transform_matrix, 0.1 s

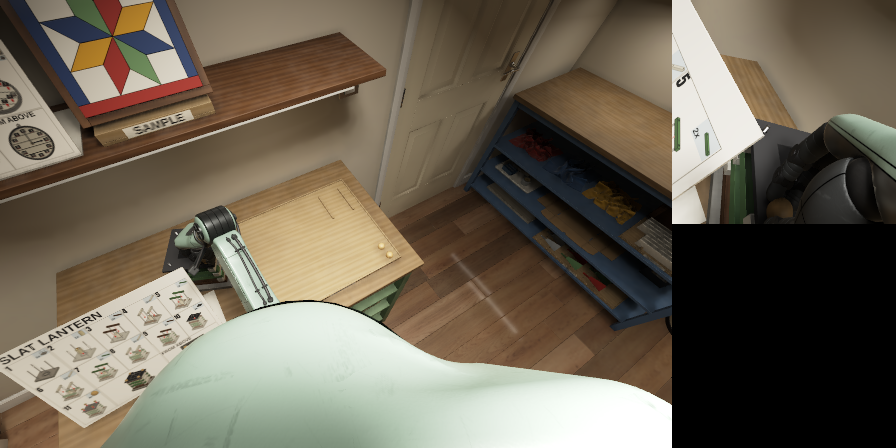R 575 221 189, -1 0 -100, 68 73 0, 15, tips 20 40 148, 31 72 150, 8 75 150, -13 49 74. Base. Camera 97 -22 936, 52 -18 -83, -33 -95 0
matrix: -0.731 0.683 -0.005 0.575 0.683 0.731 -0.001 0.221 0.003 -0.004 -1.000 0.189; gripper: 0.015; thumb: 0.020 0.040 0.148; index: 0.031 0.072 0.150; middle: 0.008 0.075 0.150; ring: -0.013 0.049 0.074
base: 0.000 0.000 0.000

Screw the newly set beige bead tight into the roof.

matrix: -0.492 0.871 0.002 0.574 0.871 0.492 -0.004 0.220 -0.004 0.000 -1.000 0.189; gripper: 0.000; thumb: 0.020 0.050 0.145; index: 0.030 0.066 0.148; middle: 0.007 0.067 0.147; ring: -0.013 0.050 0.071
